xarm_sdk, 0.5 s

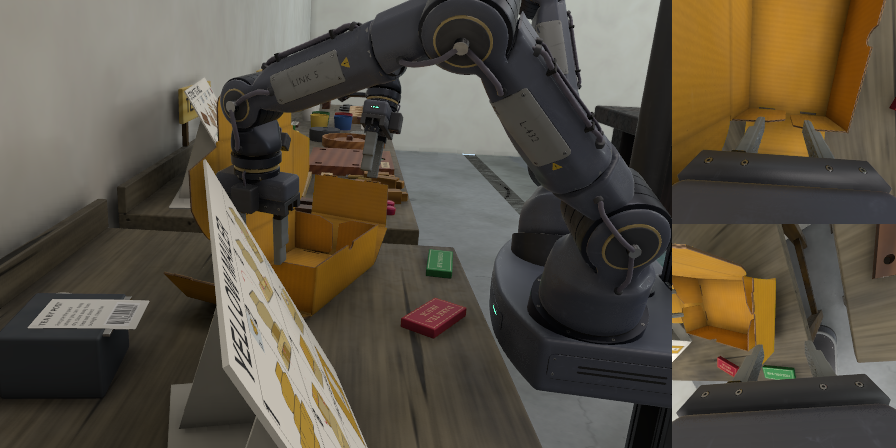R 423 -165 150, 7 37 -93, -8 -92 -38, 58. L 536 187 85, -1 -12 -99, -97 22 -1, 54. Base. Camera 284 1014 394, 16 -94 -29, -98 -18 5
right.set_servo_cartesian([423.4, -164.9, 149.6, -157.8, -2.1, -6.1])
right.set_gripper_position(451)
left.set_servo_cartesian([536.3, 187.4, 85.4, -179.2, -6.9, -102.9])
left.set_gripper_position(420)
base.move(0.0, 0.0, 0.0)

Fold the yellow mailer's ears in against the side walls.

right.set_servo_cartesian([431.9, -159.9, 91.3, -154.9, 0.2, -13.7])
left.set_servo_cartesian([534.0, 187.2, 79.9, -179.6, -7.0, -102.9])
left.set_gripper_position(425)
base.move(0.1, 0.1, 0.0)
